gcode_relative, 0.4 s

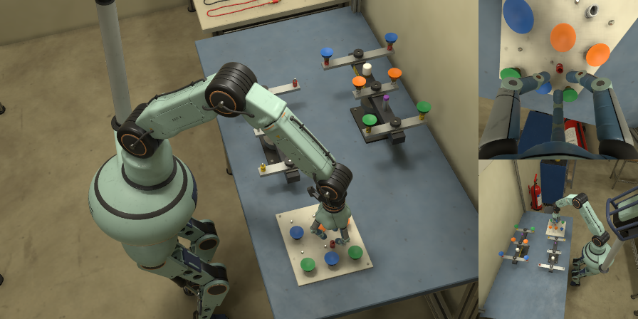R 423 -335 81, 1 0 -100, 99 -11 1, 30, tips 0 -23 146, 20 11 147, -20 11 147. Base. Camera 95 -1209 1597, 7 62 -78, 97 -23 -9

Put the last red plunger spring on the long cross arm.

G91 G1 X1.4 Y3.1 Z-22.0 A-0.5 B-0.2 C0.5 S30.4
